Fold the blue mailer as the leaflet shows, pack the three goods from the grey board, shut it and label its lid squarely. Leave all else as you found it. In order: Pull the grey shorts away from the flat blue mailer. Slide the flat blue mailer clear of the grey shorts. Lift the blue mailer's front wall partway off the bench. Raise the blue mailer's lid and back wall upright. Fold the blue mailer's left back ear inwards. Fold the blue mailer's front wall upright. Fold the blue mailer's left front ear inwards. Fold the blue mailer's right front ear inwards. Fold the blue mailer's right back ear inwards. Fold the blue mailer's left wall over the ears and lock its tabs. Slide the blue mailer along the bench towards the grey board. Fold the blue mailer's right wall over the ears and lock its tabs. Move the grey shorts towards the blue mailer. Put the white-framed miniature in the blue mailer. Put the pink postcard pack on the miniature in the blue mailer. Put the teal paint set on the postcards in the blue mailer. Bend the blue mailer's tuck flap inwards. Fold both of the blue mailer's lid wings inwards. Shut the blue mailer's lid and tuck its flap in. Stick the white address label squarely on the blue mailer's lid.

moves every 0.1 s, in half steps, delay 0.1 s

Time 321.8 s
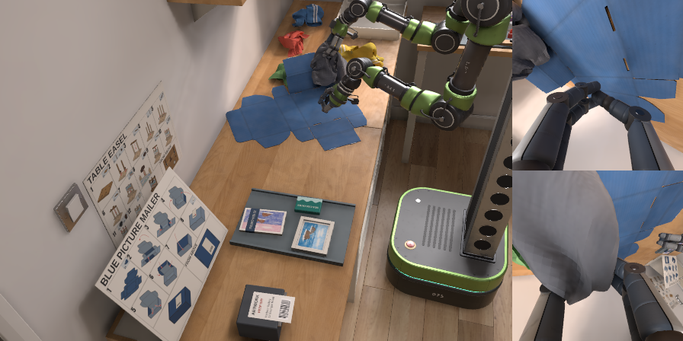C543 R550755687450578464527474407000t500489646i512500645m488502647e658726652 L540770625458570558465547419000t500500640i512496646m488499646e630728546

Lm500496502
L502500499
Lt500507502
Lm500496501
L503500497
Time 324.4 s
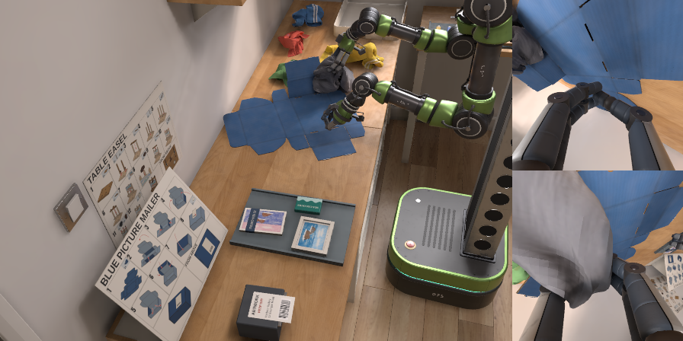C543 R553759663446579469517475405000t500489646i512500645m488502647e668728644 L540769598458570558465547419000t500503641i512497646m488498646e643728535

R518500436498506500500 L504498441
R516500436498506500500 L504498443
R516500436498506500500 L506500444
R516500434500506500500 L504498443t500501501i500501500
R516500436500506500500 L505498446
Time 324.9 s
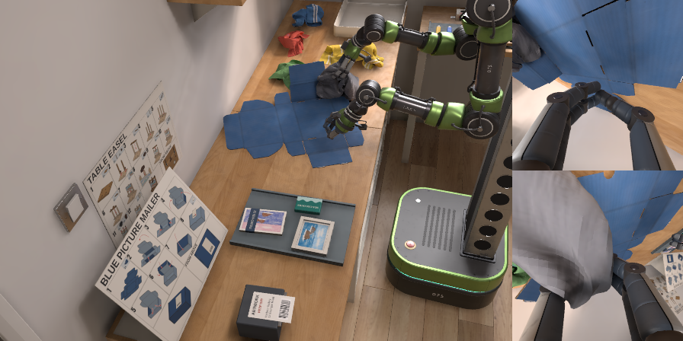C543 R556759651445579471513474404000t500489645i512500645m488502647e673728642 L540769586458570558465547419000t500505642i512496646m488497646e649728534

R514498435 L505500446
R513498437500504500500 L505500446
R514498435498504500500 L505500446
R515498438500506500500 L507498448m500501500
R514498442 L506498452t500500501
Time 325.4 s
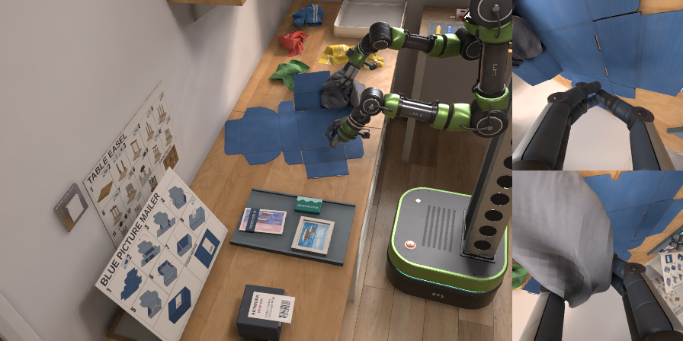C543 R558759639444579473510475404000t500489645i512500645m488502647e676728642 L541769576458570558465547419000t500505642i512496647m488497646e654727534

R510498461 L504498466
R505498479 Li500501499
Lt500499500
Li500502499
hold
